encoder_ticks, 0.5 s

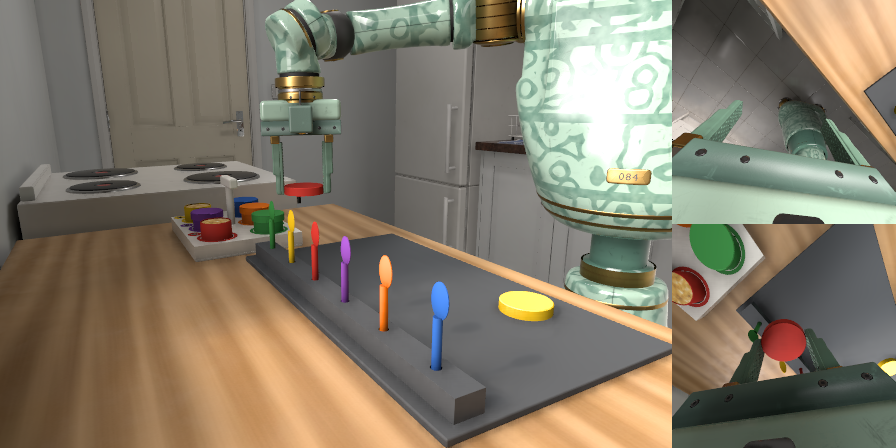R joints 83 68 -86 96 115 -99 24, 464 -405 125, 1 1 -100, -58 82 0, 57. L joints 77 52 -66 104 126 -126 93, 469 279 187, 0 0 -100, 0 -100 0, 110. Torso joints 370. Base. Camera 1025 1 234, -82 -52 -24, -53 85 -2
2995,2817,1069,3142,3361,917,2323,57,2927,2642,1293,3230,3481,610,3109,110,370,0,0,2048

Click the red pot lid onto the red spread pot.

2987,2861,1120,2931,3399,886,2072,47,2927,2642,1292,3229,3481,610,3109,110,370,0,0,2048
